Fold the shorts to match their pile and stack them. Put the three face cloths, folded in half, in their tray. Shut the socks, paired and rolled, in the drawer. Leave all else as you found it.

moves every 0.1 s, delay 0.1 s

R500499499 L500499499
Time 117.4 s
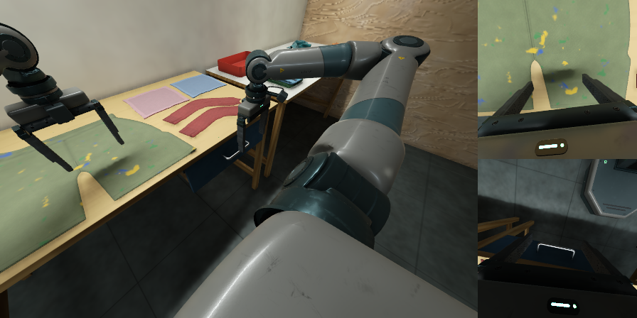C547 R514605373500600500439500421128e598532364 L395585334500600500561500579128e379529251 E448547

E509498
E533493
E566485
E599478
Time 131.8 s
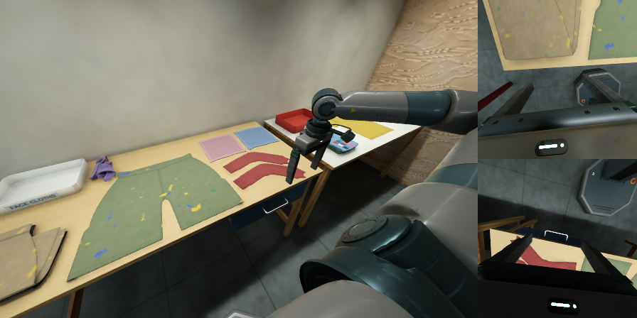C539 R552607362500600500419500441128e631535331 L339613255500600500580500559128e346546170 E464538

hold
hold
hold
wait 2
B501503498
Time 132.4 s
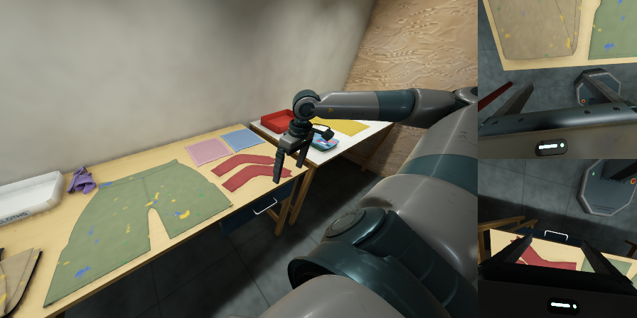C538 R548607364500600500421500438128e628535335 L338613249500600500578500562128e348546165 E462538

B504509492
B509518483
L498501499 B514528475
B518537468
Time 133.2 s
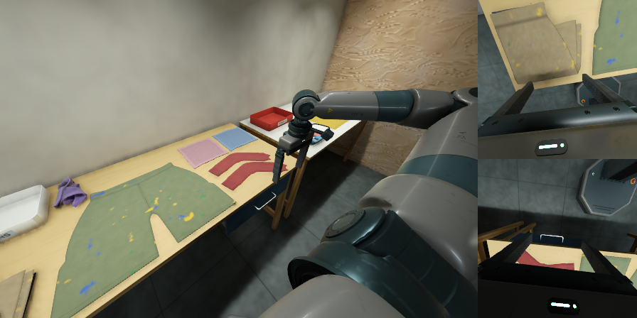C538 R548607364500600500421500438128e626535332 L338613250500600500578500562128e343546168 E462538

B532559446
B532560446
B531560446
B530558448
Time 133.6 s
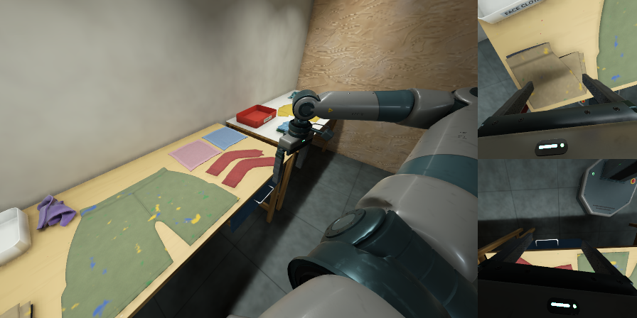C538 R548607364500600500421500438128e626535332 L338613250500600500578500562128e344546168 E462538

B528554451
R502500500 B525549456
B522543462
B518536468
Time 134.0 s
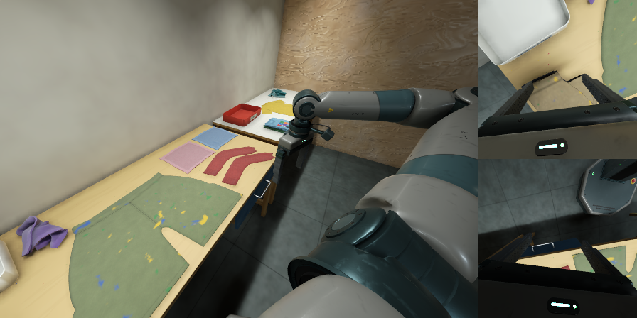C538 R548607364500600500421500438128e627535333 L338613250500600500578500562128e346546167 E462538

B514528475
B509519483
B504509491
hold
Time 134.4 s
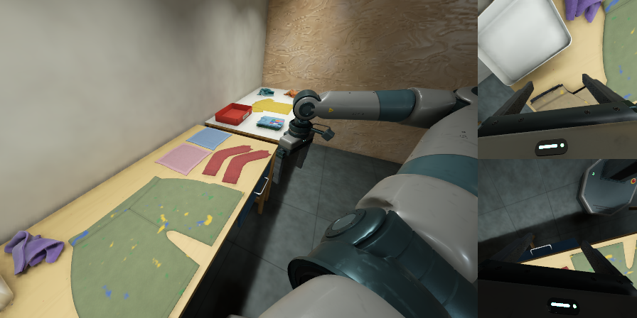C538 R548607364500600500421500438128e629534334 L338613249500600500578500562128e349546165 E462538

hold
hold
hold
hold
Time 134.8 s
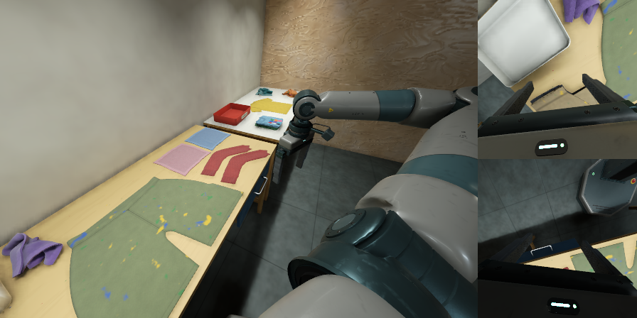C538 R548607364500600500421500438128e627535335 L338613249500600500578500562128e348546165 E462538

hold
hold
hold
E503501
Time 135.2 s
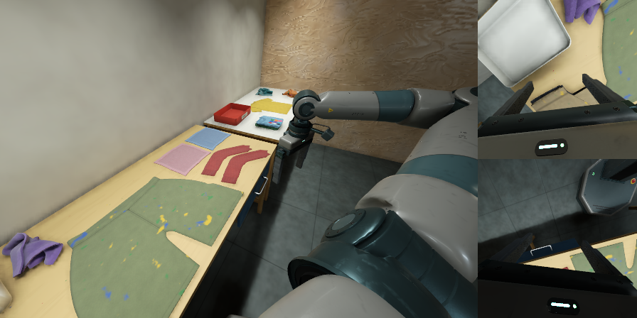C538 R548607364500600500421500438128e628535335 L338613249500600500578500562128e348546165 E462538

E521505
E551512
E585520
E611526
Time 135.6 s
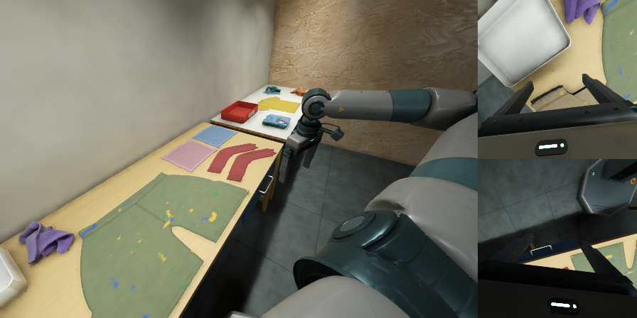C540 R564607358500600500415500448128e639534319 L341612269500600500585500552128e342545184 E469540

E622528
E615527
E590521
E555513
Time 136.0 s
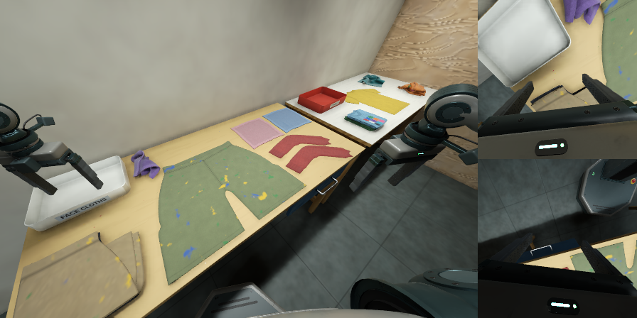C547 R617604313500600500400500495128e665532243 L379610341500600500600500505128e339543266 E497546

hold
hold
hold
hold
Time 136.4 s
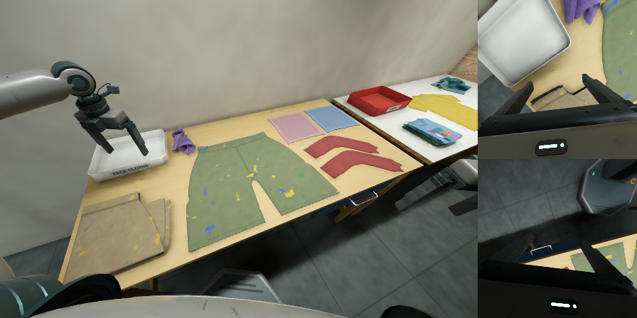C548 R627604297500600500400500509128e665531221 L396609357500600500600500492128e345542288 E505548

hold
hold
L517506510500496500460
L534513521500493500460
L548519530500490500460
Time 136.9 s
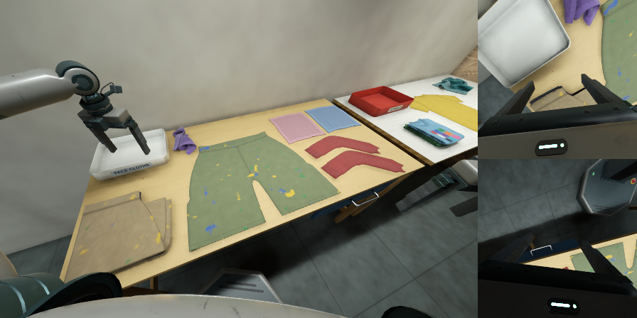C548 R627604297500600500400500509128e666531222 L400611360500600500600500495092e348542293 E505548

L553520533500489500466
L554521533501488500500e537498550
L554520533501488500500
L553520533501489500500
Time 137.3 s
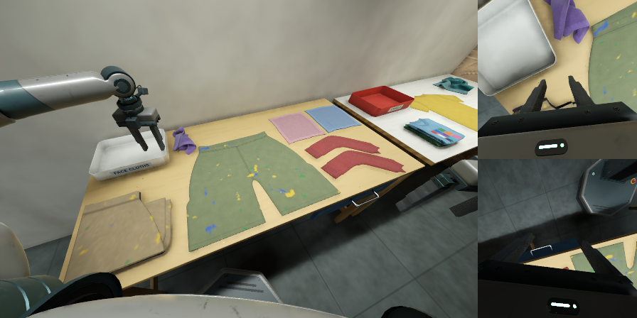C548 R627604297500600500400500509128e665531221 L417618371500600499600500508058e360542310 E505548

L553520533501489500500
L553521533501489499500
L553521533501489499500
L553521533501488499500e550509538
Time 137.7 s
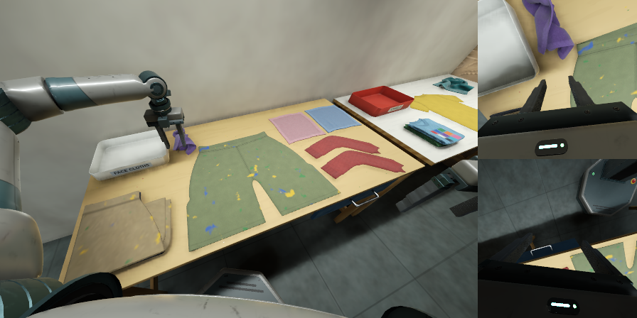C548 R627604297500600500400500509128e665531221 L435625382500600499598500521058e374544324 E505548

L553520533501488500500
L553520533501488500500
L550519531501490500500
L536514522501493500500
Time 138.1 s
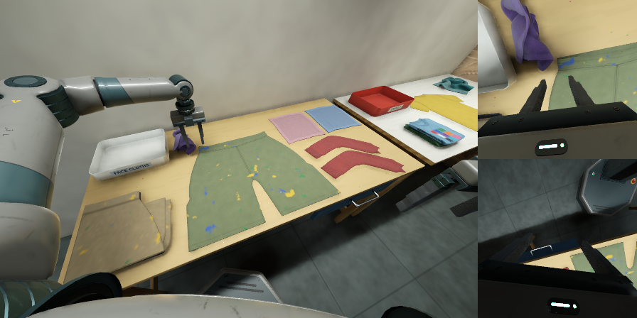C548 R627604297500600500400500509128e665531221 L452632394500600499594501534058e392548336 E505548

hold
hold
hold
hold
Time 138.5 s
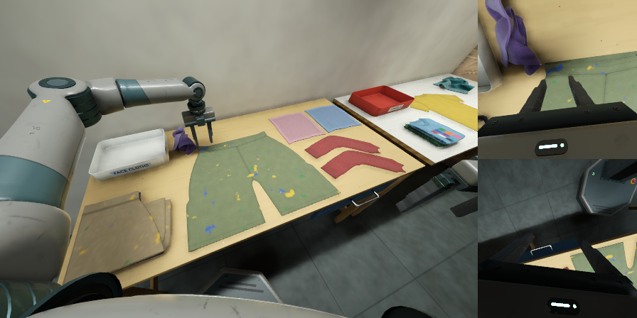C548 R627604297500600500400500509128e665531221 L457634397499600500593501537058e397549339 E505548

hold
hold
hold
L498499500
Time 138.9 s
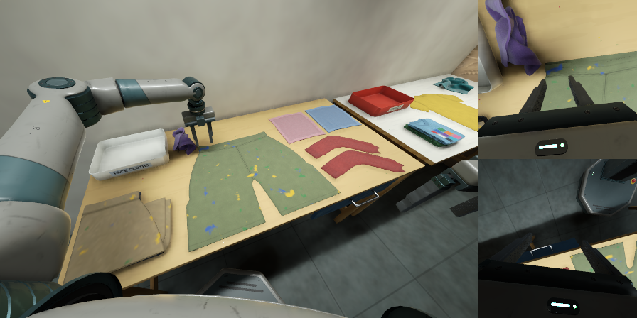C548 R627604297500600500400500509128e665531221 L457634397499600500593500537058e397549338 E505548

hold
hold
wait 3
R498500499500501500500
R497501500500502501500
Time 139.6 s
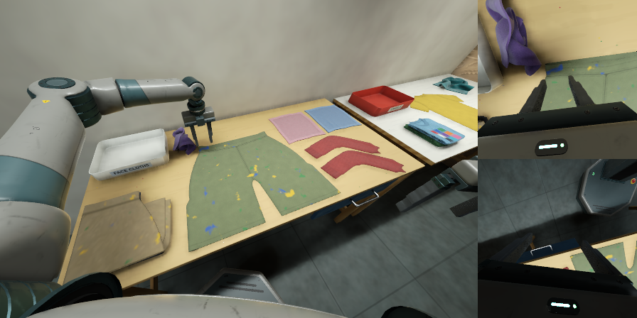C548 R627604297500600500400500509128e665531221 L457634397499600500593500537058e397549338 E505548

R496503501500504502500
R494505502501506503500e503515503
R492507503501507503500e504518504
R490509504501509504500e504522506
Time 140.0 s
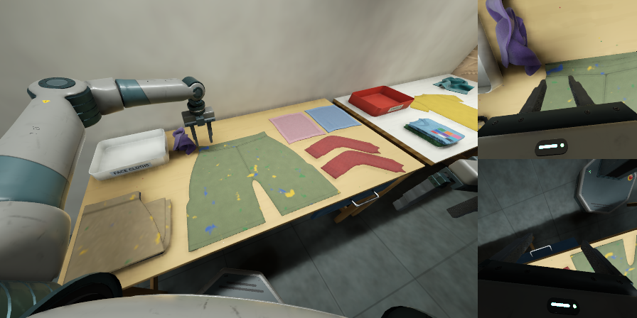C548 R626606298497600500401497515128e666534221 L457634397500600500593500537058e397549338 E505548

R488511505500511505500e504523509
R486513506500513506500e504529510
R483514508499515507500e504531513
R480515510499516507500e504534515
